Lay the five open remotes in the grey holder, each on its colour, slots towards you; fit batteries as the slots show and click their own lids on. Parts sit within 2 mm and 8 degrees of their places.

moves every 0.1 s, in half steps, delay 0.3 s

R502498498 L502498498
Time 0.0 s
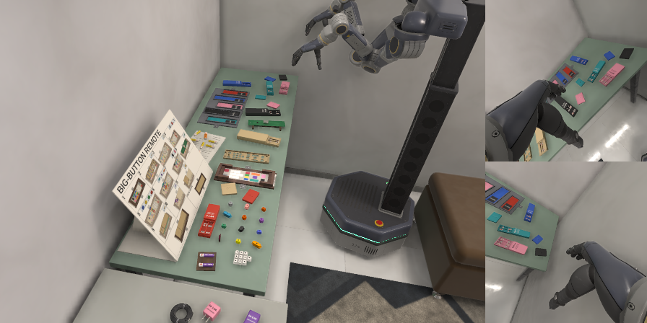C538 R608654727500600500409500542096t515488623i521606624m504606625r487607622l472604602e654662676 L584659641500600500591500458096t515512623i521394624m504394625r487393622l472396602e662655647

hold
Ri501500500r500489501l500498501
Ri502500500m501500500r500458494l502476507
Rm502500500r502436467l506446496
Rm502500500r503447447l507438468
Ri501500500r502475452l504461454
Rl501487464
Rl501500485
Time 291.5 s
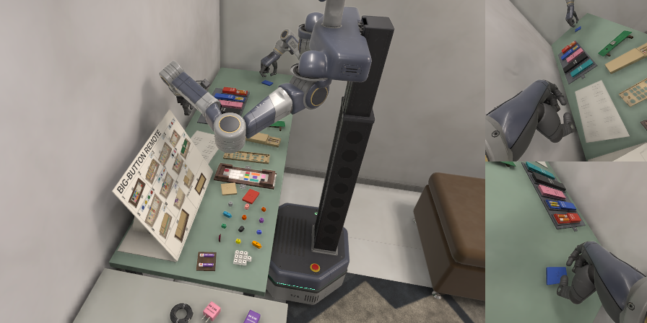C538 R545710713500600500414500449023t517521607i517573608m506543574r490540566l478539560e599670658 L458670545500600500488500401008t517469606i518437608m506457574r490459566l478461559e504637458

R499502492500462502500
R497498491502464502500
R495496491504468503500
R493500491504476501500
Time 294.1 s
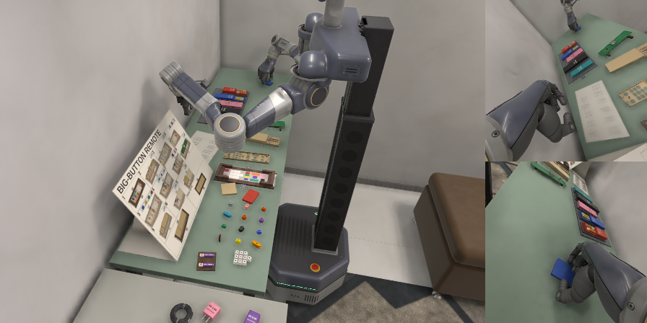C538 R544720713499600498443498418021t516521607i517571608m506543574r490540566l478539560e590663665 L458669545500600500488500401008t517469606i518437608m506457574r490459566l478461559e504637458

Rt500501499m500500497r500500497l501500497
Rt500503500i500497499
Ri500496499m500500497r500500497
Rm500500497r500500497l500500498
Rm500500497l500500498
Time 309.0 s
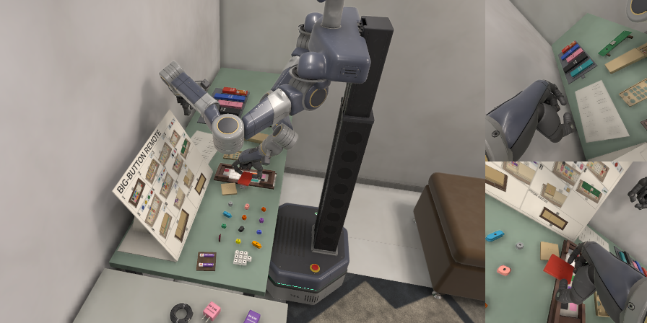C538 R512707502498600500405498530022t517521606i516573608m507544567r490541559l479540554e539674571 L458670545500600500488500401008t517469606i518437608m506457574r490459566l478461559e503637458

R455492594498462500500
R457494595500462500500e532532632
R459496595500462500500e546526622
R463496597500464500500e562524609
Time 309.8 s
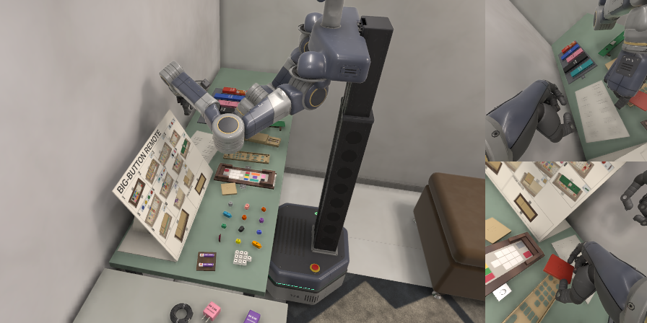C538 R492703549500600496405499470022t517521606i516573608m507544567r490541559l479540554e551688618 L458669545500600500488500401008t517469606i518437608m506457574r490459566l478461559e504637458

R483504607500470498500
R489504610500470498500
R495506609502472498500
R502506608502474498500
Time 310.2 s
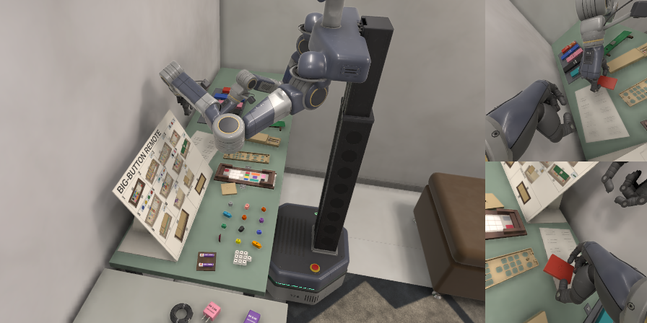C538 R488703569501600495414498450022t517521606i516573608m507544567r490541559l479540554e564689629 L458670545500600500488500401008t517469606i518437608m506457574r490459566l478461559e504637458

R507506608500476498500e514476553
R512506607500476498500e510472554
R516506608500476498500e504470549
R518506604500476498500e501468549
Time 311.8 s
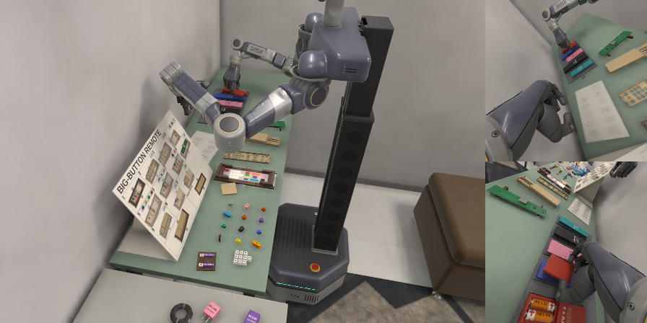C538 R502709665508600496473499404022t517521606i516573608m507544567r490541559l479540554e573667662 L458669545500600500488500401008t517469606i518437608m506457574r490459566l478461559e504637458

R505506507502494500500
hold
R500494490
hold
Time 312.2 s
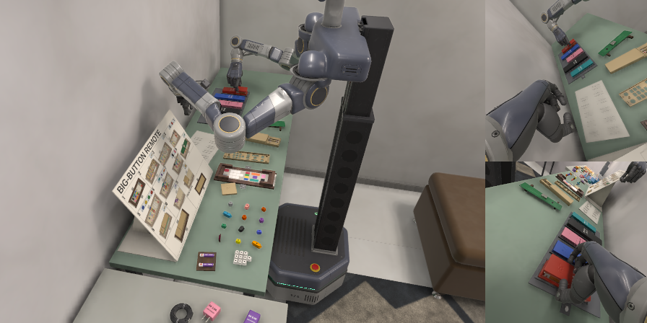C538 R504713677509600497482498402022t517521606i516573608m507544567r490541559l479540554e570663664 L458670545500600500488500401008t517469606i518437608m506457574r490459566l478461559e504637458

hold
R500496490500496502500
R500500490497494504500
R500500488
R498498486
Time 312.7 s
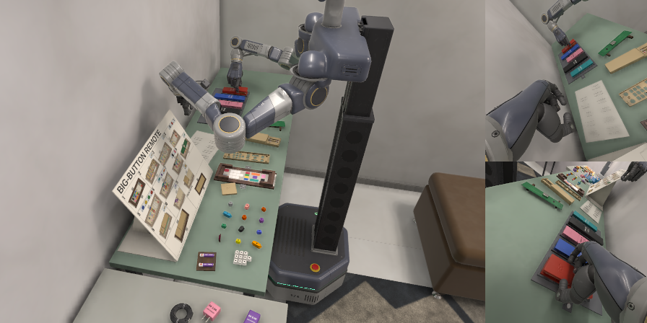C538 R504713677509600497482498402022t517521606i516573608m507544567r490541559l479540554e569662664 L458670545500600500488500401008t517469606i518437608m506457574r490459566l478461559e504637458

R496496487
R496494487
R496494487
R498496488t500501500r500501500
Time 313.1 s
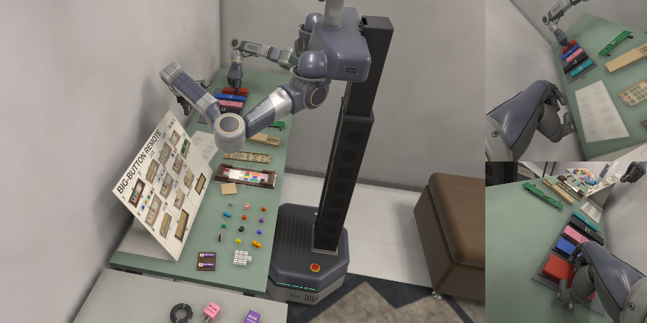C538 R504715677509599495482496402022t517521606i516573608m507544567r490541559l479540554e568663664 L458670545500600500488500401008t517469606i518437608m506457574r490459566l478461559e504637458

R498496488i500499500
Rt500499500i500501500r500499500
Rt500498500i500502500r500499500
Rt499496500i500504500
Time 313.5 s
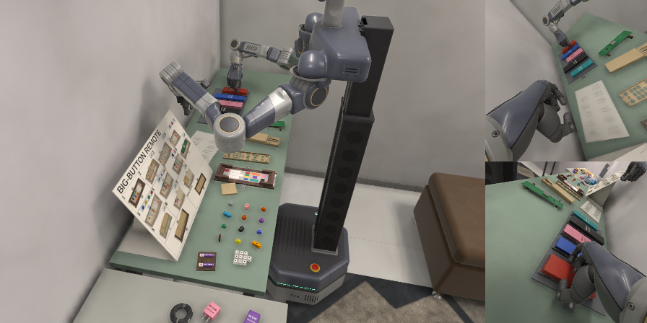C538 R504715677509599495482496402022t517521606i516573608m507544567r490541559l479540554e568663664 L458669545500600500488500401008t517469606i518437608m506457574r490459566l478461559e504637458

R498492486
Rm500500501r500500501l500500501
Rt500499500m500500504r500500502
Rm500500506l500499502
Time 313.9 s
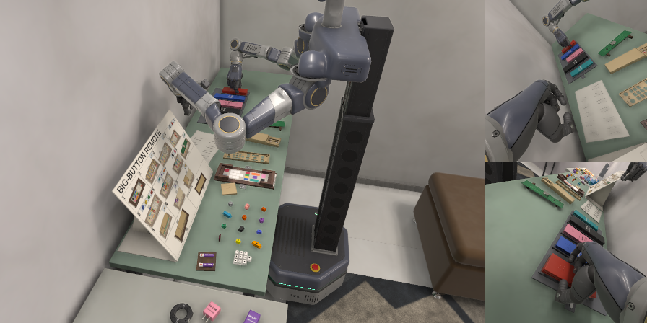C538 R504716677509599495482496402026t516518606i516575608m507544567r490540559l479540554e568663664 L458670545500600500488500401008t517469606i518437608m506457574r490459566l478461559e504637458

Rr500500502l500500502
Rm500500504r500500502l500500502
R500486488r500500502l500500502
R502482486503496507500r500500502
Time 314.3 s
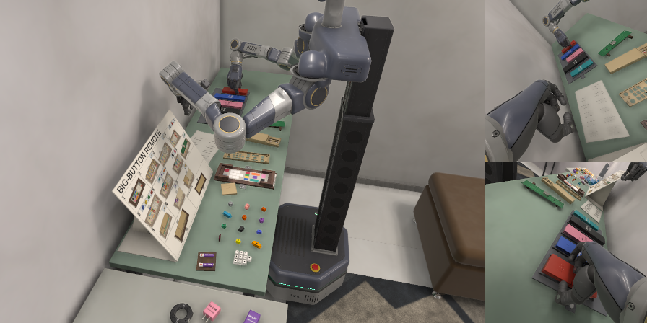C538 R504716677509599495482496402028t516517606i516577608m507543571r490540561l478540555e568663663 L458669545500600500488500401008t517469606i518437608m506457574r490459566l478461559e504637458

R508482487502496510500r500500502l500500502
R516484488502498512500t501504500i500496500r500500503l501499502
R518488489504498513500t502512500i501488500e497492506
R514492488504498511500i501488500e493490507
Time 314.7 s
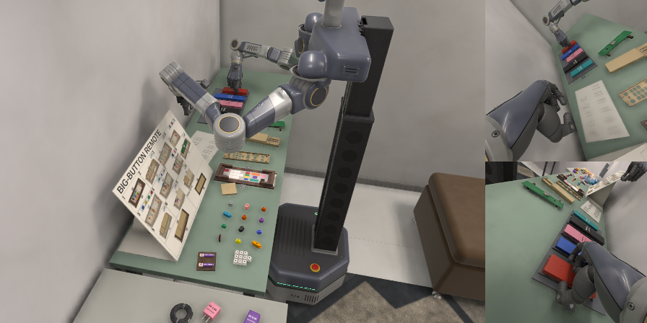C538 R505715677507600495482497402028t516517606i516577608m507543574r490540564l478540558e570664663 L458670545500600500488500401008t517469606i518437608m506457574r490459566l478461559e504637458

R510494489501498506500t500501500i500499499
Rt499499499i500500499m500500497r500500498l500501498
R501500492t499499500i500498500m499500500r499500500l500501500
Rt500502500m500500501r500500501l500500501
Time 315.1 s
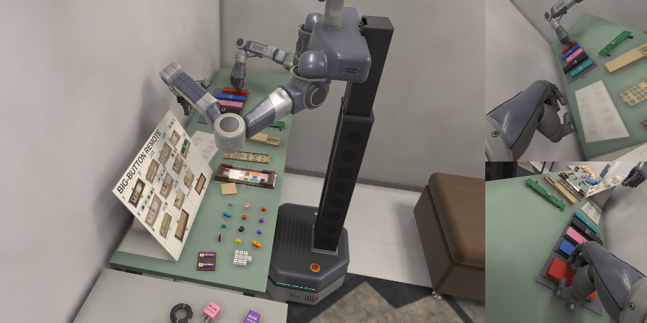C538 R508713677500600497482497402013t517527607i517566608m507543574r490540566l479539559e577666663 L458669545500600500488500401008t517469606i518437608m506457574r490459566l478461559e504637458

R503500492t501504500m500500502r500500501
R503500492t500501500
R503502492t501503499i501497499m500500498r500501498l500500498
R503506492t500499500i500499500m500501500r500501500l500500499
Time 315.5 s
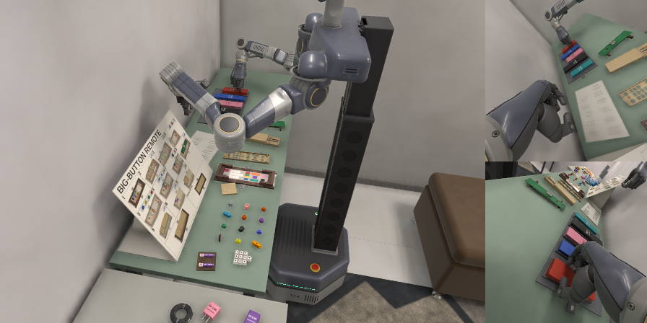C538 R507714676500600497482497402012t517527606i517565608m506543574r490540566l479539560e576666663 L458670545500600500488500401008t517469606i518437608m506457574r490459566l478461559e504637458

R504514490t500502499i500497499m500500499r500500499l500500499
R504520490502498502500t500501500i499501500m500500501r500500501l500500501
R503528492
R501536492t501501501r500500501
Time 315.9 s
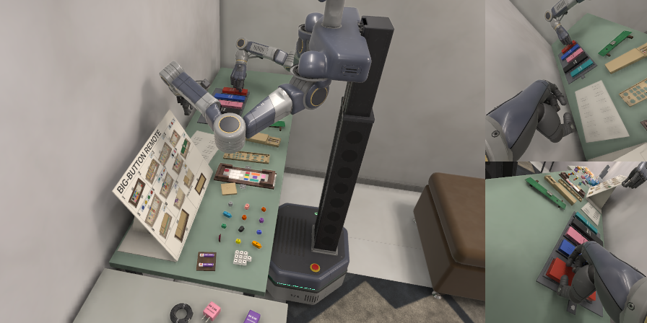C538 R507715676500600496482496402010t517528606i518563607m506544573r490541565l478539559e576666662 L458669545500600500488500401008t517469606i518437608m506457574r490459566l478461559e504637458

R502536490t501499502i500499501
Rt501500503i500497502m500500497r500500497l501500498
hold
R502534490t501500503m500500497l501500497
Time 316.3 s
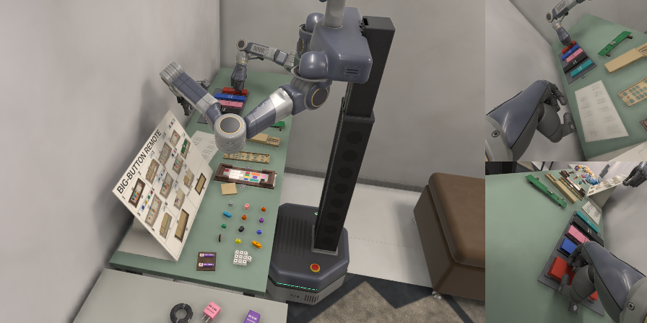C538 R507716677498600497482497402007t517532603i518565605m506543574r490541566l478539560e576666662 L459669544500600500488500401008t517469606i518437608m506457574r490459566l478461559e504637458

Rm500500497r500500497l501500497
hold
Rt501500502i500497501m500500497
R502524490i500498501m500499500
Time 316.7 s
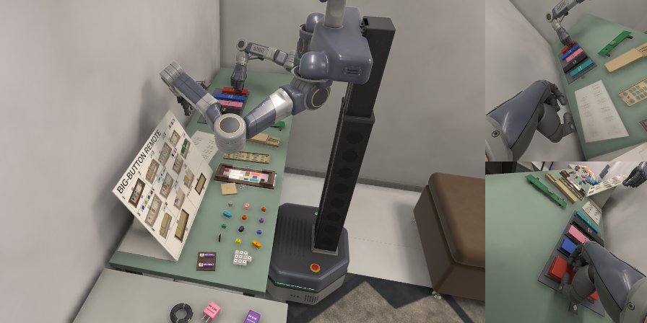C538 R507716676498600497482496402006t517533602i518564604m506544570r490540562l479539556e576667662 L459670544500600500488500401008t517469606i518437608m506457574r490459566l478461559e503637458

R503512492t501498502i500500501m500500503r500500502l500500502
R503504492t500497503m500500506r500500504
R505496493t500494504i500502502r500500504
R505492493t499493505i499502503l500500502
R505486493i499503504r500500502
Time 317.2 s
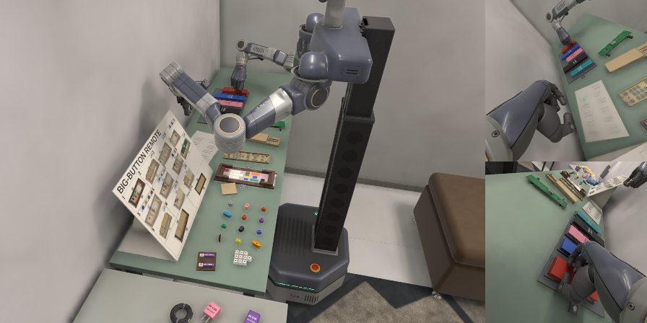C538 R507716676499600497483497402005t518533602i518563604m506543571r490540563l479539557e576667662 L458670545500600500488500401008t517469606i518437608m506457574r490459566l478461559e503637458

R503472492500498500500t500495503i499501502l500500502
R503458494500500500500t500499501
R502450498500508500500t500501500
R502446502500516500500t500497499i500504500e477466519
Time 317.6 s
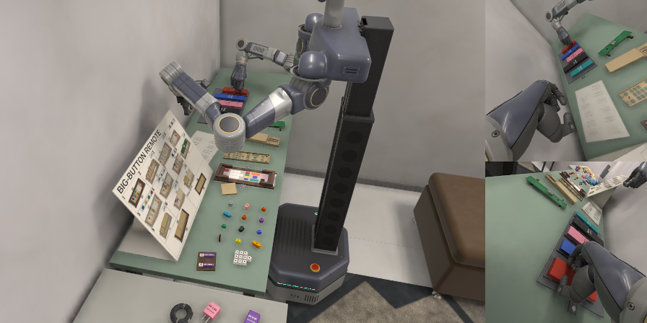C538 R508713676499600497483497402014t517526607i517567608m506543574r490540566l479539559e576667662 L458669545500600500488500401008t517469606i518437608m506457574r490459566l478461559e504637458

R500450510502524500500t498489500i498513500
R501456518502530500500t497484509i498520513
R501460520500534500500t498483515i498519516
R501460522500536500500t499488514
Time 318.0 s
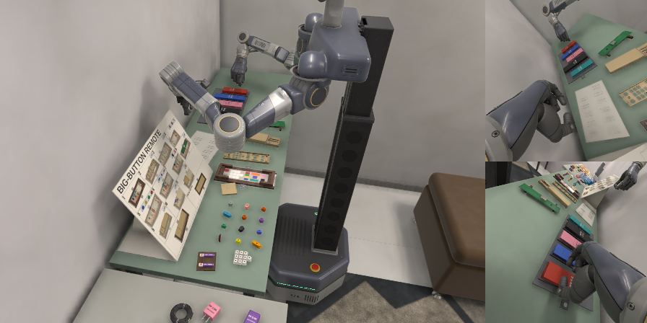C538 R507703678499600497474497404016t517525607i517568608m506543574r490540566l479539559e578664665 L458669545500600500488500401008t517469606i518437608m506457574r490459566l478461559e504637458

R500462524502536500500
R500464526502534500500
R502464529500534500500
R502464529500534500500t500499500e485470518
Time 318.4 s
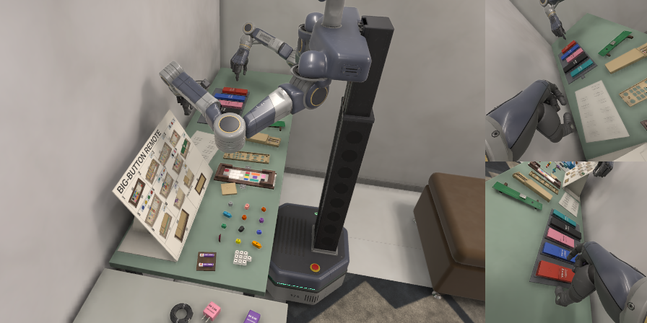C538 R507694684499600498449498414046t515506622i515590624m506543574r490540566l479539559e581663665 L458669545500600500488500401008t517469606i518437608m506457574r490459566l478461559e504637458

R500464528500534500500e485468518
R500464528500536500500
R500464528502536500500
R500466528502534500500
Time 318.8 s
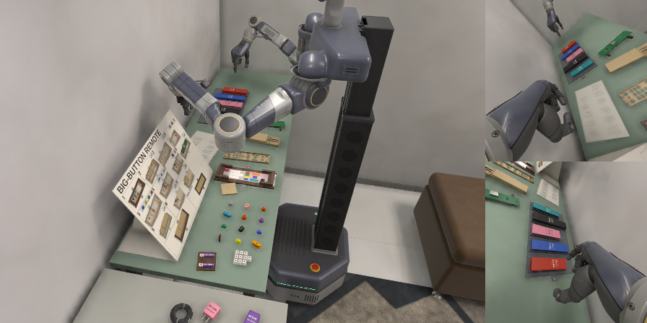C538 R506685692499600499426499433047t515505623i515590624m506543574r490540566l479539559e584660667 L458669545500600500488500401008t517469606i518437608m506457574r490459566l478461559e504637458

R500466528500534500500
R500464526500534500500
R500466524502530500500
R501472520502526500500
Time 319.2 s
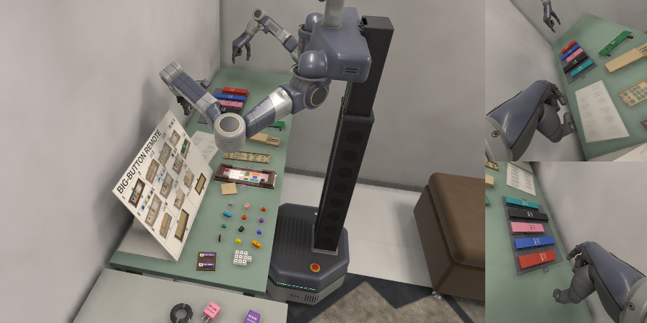C538 R506678699499600500412499452047t515504623i515590624m506543574r490540566l479539559e585657669 L458669545500600500488500401008t517469606i518437608m506457574r490459566l478461559e504637458

R502478512500520500500
R501486506500514500500
R502494500
R503498496
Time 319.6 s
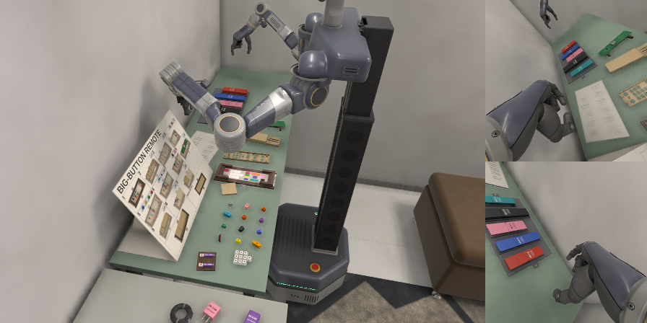C538 R505671705499600501403500474047t515504623i515590624m506543574r490540566l479539559e586655670 L458669545500600500488500401008t517469606i518437608m506457574r490459566l478461559e504637458

hold
hold
Lt500505500i500496500
Lt499512502i498487500
Lt497516507i497480509
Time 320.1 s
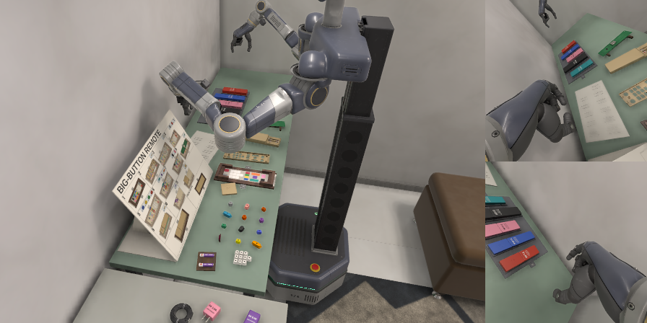C538 R505670706500600501403500477047t515504623i515590624m506543574r490540566l479539559e586654670 L458669545500600500488500401008t517469606i518437608m506457574r490459566l478461559e504637458

Lt496517511i498485509
Lt497512509
Li500496503
hold
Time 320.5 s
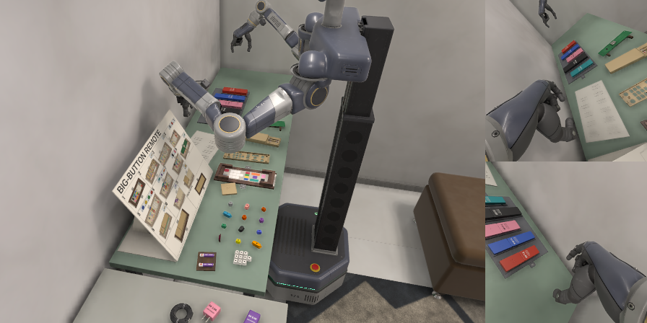C538 R505670706500600501403500477047t515504623i515590624m506543574r490540566l479539559e586654670 L458669545500600500488500401035t514487615i515417616m506457574r490459566l478461559e504637458

hold
Lt502500500
hold
hold
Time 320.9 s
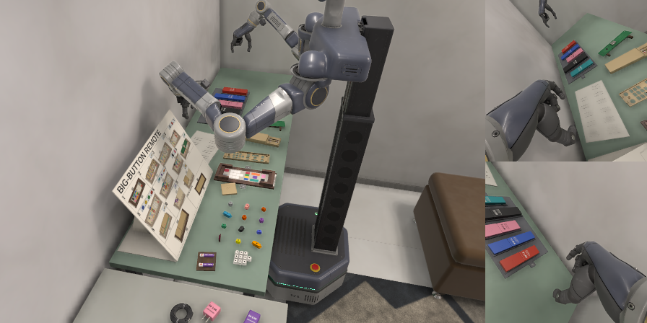C538 R505670706500600501403500477047t515504623i515590624m506543574r490540566l479539559e586654670 L458669545500600500488500401041t514491618i515414618m506457574r490459566l478461559e504637458

hold
hold
L505504493
hold
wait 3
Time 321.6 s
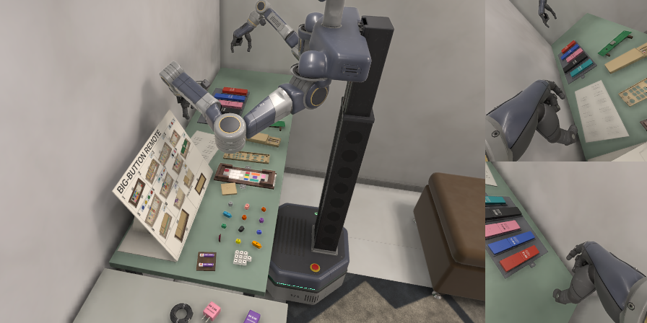C538 R505670706500600501403500477047t515504623i515590624m506543574r490540566l479539559e586654670 L459670544500600500488500401041t515491617i515414618m506457574r490459566l478461559e504637457

hold
hold
hold
hold
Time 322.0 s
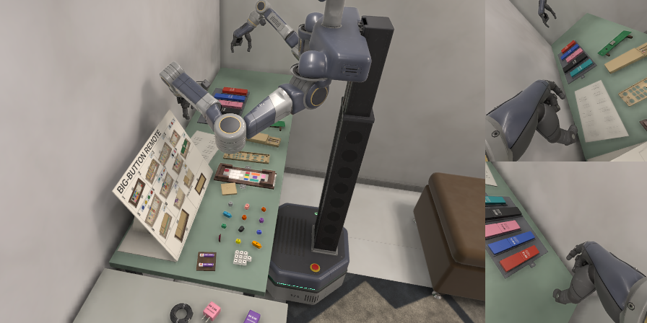C538 R505670706500600501403500477047t515504623i515590624m506543574r490540566l479539559e586654670 L459670544500600500488500401041t515491617i515414618m506457574r490459566l478461559e504637457

hold
hold
hold
hold
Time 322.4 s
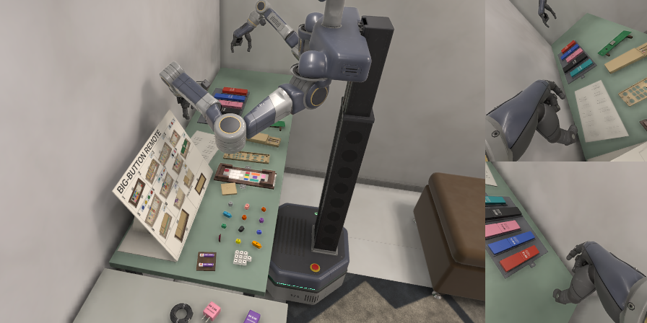C538 R505670706500600501403500477047t515504623i515590624m506543574r490540566l479539559e586654670 L459670544500600500488500401041t515491617i515414618m506457574r490459566l478461559e504637457

done
